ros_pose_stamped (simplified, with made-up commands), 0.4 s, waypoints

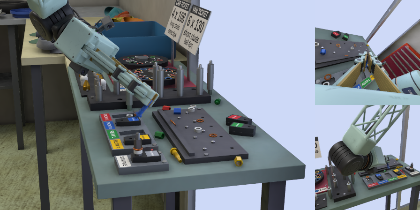R 655 -436 897, -74 -54 -40, -67 59 45, 5. Camera -410 -229 1208, 93 -20 -29, -21 -98 0
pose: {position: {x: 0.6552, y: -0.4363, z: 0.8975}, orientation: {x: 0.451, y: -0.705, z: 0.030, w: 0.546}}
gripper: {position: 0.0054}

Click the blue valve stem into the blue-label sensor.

pose: {position: {x: 0.7100, y: -0.3833, z: 0.8893}, orientation: {x: 0.351, y: -0.604, z: 0.303, w: 0.648}}
gripper: {position: 0.0000}
